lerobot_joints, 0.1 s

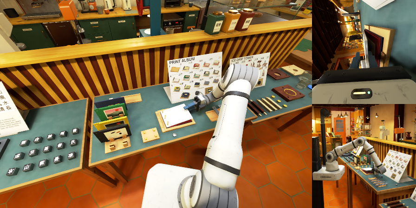R joints 14 58 90 45 102 113, 515 48 50, -51 84 -19, 8 -17 -98, 24. Torso joints 466. Base. Head 9 49. Camera 1 162 667, 65 10 -75, 16 -99 0
{"j1.pos": 13.8, "j2.pos": 58.1, "j3.pos": 90.4, "j4.pos": 45.4, "j5.pos": 101.7, "j6.pos": 113.2, "grip.pos": 22, "t1.pos": 466.5, "forward.pos": 0.0, "left.pos": 0.0, "turn_left.pos": 0.0, "pan.pos": 9.0, "tilt.pos": 49.0}

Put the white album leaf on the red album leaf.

{"j1.pos": 13.9, "j2.pos": 57.0, "j3.pos": 90.7, "j4.pos": 44.1, "j5.pos": 99.5, "j6.pos": 113.7, "grip.pos": 22, "t1.pos": 466.5, "forward.pos": 0.0, "left.pos": 0.0, "turn_left.pos": 0.0, "pan.pos": 8.9, "tilt.pos": 49.0}
